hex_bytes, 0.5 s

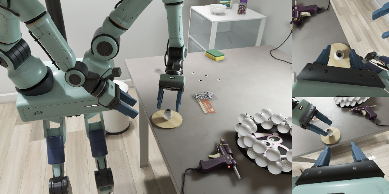R -47 530 771, 77 64 7, 10 -1 -99, 64. L 83 572 840, -18 67 -72, -97 0 24, 60. Camera 635, 0 53 85, 100 0 0

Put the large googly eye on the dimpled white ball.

80080080080080080051A8F87FD3978008008005DB
